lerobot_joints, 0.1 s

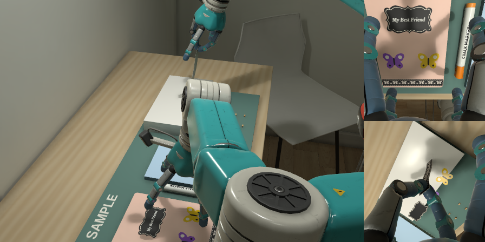R joints 103 60 -84 91 92 -79 -117, 574 -249 176, 32 -5 -95, -93 18 -32, 0, tips 0 -4 122, 76 0 121, 0 4 122, -76 0 121. L joints 91 62 -80 112 -92 80 30, 467 214 85, 17 2 -99, 75 -65 12, 126, tips 0 73 123, 73 0 123, 0 -73 123, -73 0 123. Torso joints 361. Camera 297 726 625, 26 -78 -57, -95 -32 0
{"right_j1.pos": 102.5, "right_j2.pos": 60.3, "right_j3.pos": -84.4, "right_j4.pos": 90.6, "right_j5.pos": 91.6, "right_j6.pos": -79.3, "right_j7.pos": -117.1, "right_grip.pos": 0, "right_thumb_x.pos": 0.0, "right_thumb_y.pos": -4.5, "right_thumb_z.pos": 122.2, "right_index_x.pos": 76.1, "right_index_y.pos": 0.0, "right_index_z.pos": 121.2, "right_middle_x.pos": 0.0, "right_middle_y.pos": 3.7, "right_middle_z.pos": 122.4, "right_ring_x.pos": -76.1, "right_ring_y.pos": 0.0, "right_ring_z.pos": 121.2, "left_j1.pos": 90.7, "left_j2.pos": 62.2, "left_j3.pos": -79.7, "left_j4.pos": 112.5, "left_j5.pos": -91.9, "left_j6.pos": 80.0, "left_j7.pos": 29.6, "left_grip.pos": 100, "left_thumb_x.pos": 0.0, "left_thumb_y.pos": 72.7, "left_thumb_z.pos": 123.1, "left_index_x.pos": 72.8, "left_index_y.pos": 0.0, "left_index_z.pos": 123.1, "left_middle_x.pos": 0.0, "left_middle_y.pos": -72.8, "left_middle_z.pos": 123.1, "left_ring_x.pos": -72.8, "left_ring_y.pos": 0.0, "left_ring_z.pos": 123.1, "t1.pos": 361.3}

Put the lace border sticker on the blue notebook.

{"right_j1.pos": 104.6, "right_j2.pos": 57.6, "right_j3.pos": -84.9, "right_j4.pos": 93.7, "right_j5.pos": 91.4, "right_j6.pos": -82.9, "right_j7.pos": -101.4, "right_grip.pos": 0, "right_thumb_x.pos": 0.0, "right_thumb_y.pos": 9.1, "right_thumb_z.pos": 113.1, "right_index_x.pos": 75.8, "right_index_y.pos": 0.0, "right_index_z.pos": 121.3, "right_middle_x.pos": 0.0, "right_middle_y.pos": -16.0, "right_middle_z.pos": 107.9, "right_ring_x.pos": -75.8, "right_ring_y.pos": 0.0, "right_ring_z.pos": 121.3, "left_j1.pos": 90.6, "left_j2.pos": 62.2, "left_j3.pos": -79.7, "left_j4.pos": 112.4, "left_j5.pos": -91.9, "left_j6.pos": 80.0, "left_j7.pos": 29.6, "left_grip.pos": 100, "left_thumb_x.pos": 0.0, "left_thumb_y.pos": 72.7, "left_thumb_z.pos": 123.1, "left_index_x.pos": 72.8, "left_index_y.pos": 0.0, "left_index_z.pos": 123.1, "left_middle_x.pos": 0.0, "left_middle_y.pos": -72.8, "left_middle_z.pos": 123.1, "left_ring_x.pos": -72.8, "left_ring_y.pos": 0.0, "left_ring_z.pos": 123.1, "t1.pos": 361.3}
